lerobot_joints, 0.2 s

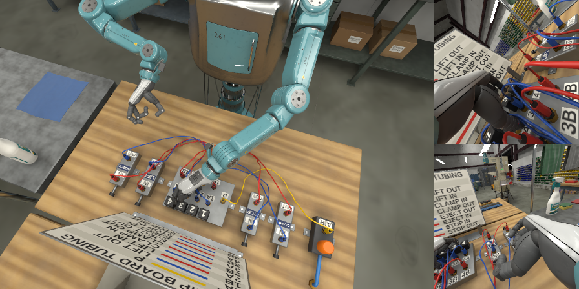R joints 76 53 -86 130 19 -77 145, 515 -162 190, 50 54 -68, 72 -70 -2, 28, tips 16 17 107, 16 77 108, 6 43 74. L joints 65 9 -62 50 48 -28 -3, 696 31 71, 37 -11 -92, -72 60 -36, 49, tips 17 -3 124, 15 -90 125, 6 -43 74. Torso joints 370. Base. Camera 787 178 806, -39 -14 -91, -33 94 0
{"right_j1.pos": 75.7, "right_j2.pos": 53.3, "right_j3.pos": -85.6, "right_j4.pos": 129.9, "right_j5.pos": 18.5, "right_j6.pos": -77.4, "right_j7.pos": 144.8, "right_grip.pos": 29, "right_thumb_x.pos": 15.8, "right_thumb_y.pos": 17.0, "right_thumb_z.pos": 106.5, "right_index_x.pos": 16.3, "right_index_y.pos": 77.3, "right_index_z.pos": 107.5, "right_middle_x.pos": 6.4, "right_middle_y.pos": 43.3, "right_middle_z.pos": 74.2, "left_j1.pos": 64.5, "left_j2.pos": 9.3, "left_j3.pos": -62.2, "left_j4.pos": 50.3, "left_j5.pos": 47.5, "left_j6.pos": -28.2, "left_j7.pos": -2.7, "left_grip.pos": 51, "left_thumb_x.pos": 16.8, "left_thumb_y.pos": -3.1, "left_thumb_z.pos": 124.4, "left_index_x.pos": 14.9, "left_index_y.pos": -90.5, "left_index_z.pos": 125.2, "left_middle_x.pos": 6.4, "left_middle_y.pos": -43.4, "left_middle_z.pos": 74.1, "t1.pos": 370.3, "forward.pos": 0.0, "left.pos": 0.0, "turn_left.pos": 0.0}

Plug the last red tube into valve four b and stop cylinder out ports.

{"right_j1.pos": 75.7, "right_j2.pos": 53.3, "right_j3.pos": -85.6, "right_j4.pos": 129.9, "right_j5.pos": 18.5, "right_j6.pos": -77.4, "right_j7.pos": 144.9, "right_grip.pos": 29, "right_thumb_x.pos": 15.8, "right_thumb_y.pos": 16.4, "right_thumb_z.pos": 106.0, "right_index_x.pos": 15.9, "right_index_y.pos": 78.0, "right_index_z.pos": 108.0, "right_middle_x.pos": 6.4, "right_middle_y.pos": 43.3, "right_middle_z.pos": 74.1, "left_j1.pos": 64.1, "left_j2.pos": 13.2, "left_j3.pos": -61.6, "left_j4.pos": 54.5, "left_j5.pos": 49.0, "left_j6.pos": -29.6, "left_j7.pos": -3.4, "left_grip.pos": 51, "left_thumb_x.pos": 15.6, "left_thumb_y.pos": -3.0, "left_thumb_z.pos": 124.4, "left_index_x.pos": 15.1, "left_index_y.pos": -90.6, "left_index_z.pos": 125.8, "left_middle_x.pos": 6.4, "left_middle_y.pos": -43.4, "left_middle_z.pos": 74.1, "t1.pos": 370.3, "forward.pos": 0.0, "left.pos": 0.2, "turn_left.pos": 0.0}
